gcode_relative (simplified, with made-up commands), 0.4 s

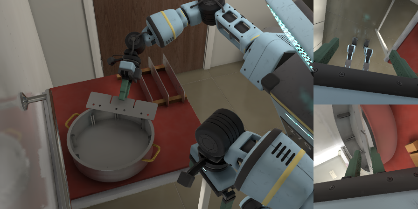R 485 -520 918, 56 61 -57, -38 -41 -83, 22. L 498 14 1084, 0 0 -100, 0 -100 0, 110. Base. Camera 804 339 1805, -33 -62 -71, -88 47 0

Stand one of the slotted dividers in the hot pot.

T1 G91 G1 X0.0 Y0.0 Z0.0 A0.0 B0.0 C0.0 S0.2
